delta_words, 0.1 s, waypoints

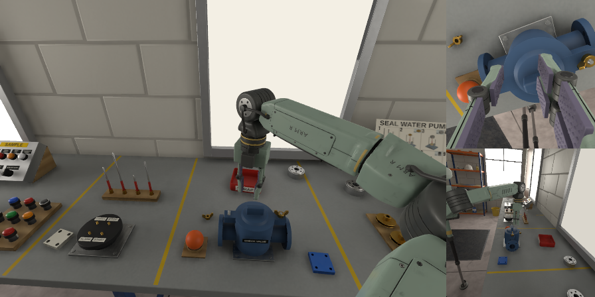R 75 381 460, 0 100 0, 92 0 -40, 37. Base. Camera 1368, 0 48 88, 100 0 0

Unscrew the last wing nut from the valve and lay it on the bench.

R right 60 near 30 cw 48 B501499500
